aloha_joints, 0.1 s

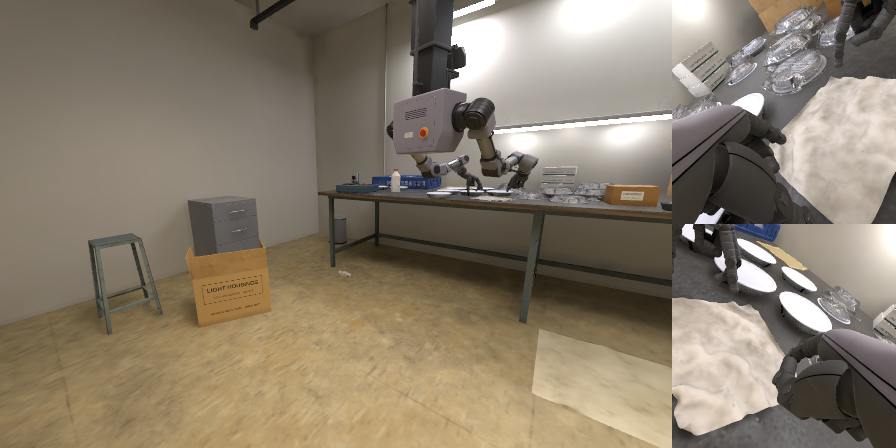R joints 44 -6 60 22 -71 -31, 697 -121 854, 2 14 -99, 82 57 10, 0, tips 33 78 95, 26 110 122, 5 40 64, -11 38 59, -27 36 54. L joints 41 -8 65 16 -70 -25, 692 121 855, 5 -12 -99, -87 49 -10, 67, tips 22 -10 128, 26 -107 124, 5 -77 124, -11 -38 63, -27 -37 57. Torso joints 417. Base. Camera -1119 -854 1037, 55 81 -21, 83 -56 -2
[0.714, -0.142, 1.142, 0.281, -1.213, -0.442, 0.70, 0.022, -0.010, 0.128, 0.026, -0.107, 0.124, 0.005, -0.077, 0.124, -0.011, -0.038, 0.063, -0.027, -0.037, 0.057, 0.773, -0.112, 1.047, 0.383, -1.231, -0.543, 0.00, 0.033, 0.078, 0.095, 0.026, 0.110, 0.122, 0.005, 0.040, 0.064, -0.011, 0.038, 0.059, -0.027, 0.036, 0.054, 0.417, 0.000, 0.000, 0.000]

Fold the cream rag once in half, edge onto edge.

[0.713, -0.142, 1.142, 0.281, -1.213, -0.442, 1.00, 0.015, 0.012, 0.124, 0.026, -0.106, 0.124, 0.005, -0.106, 0.126, -0.011, -0.040, 0.066, -0.027, -0.038, 0.060, 0.773, -0.112, 1.047, 0.383, -1.230, -0.543, 0.00, 0.033, 0.078, 0.095, 0.026, 0.109, 0.122, 0.005, 0.040, 0.064, -0.011, 0.037, 0.059, -0.027, 0.036, 0.054, 0.417, 0.000, 0.000, 0.000]
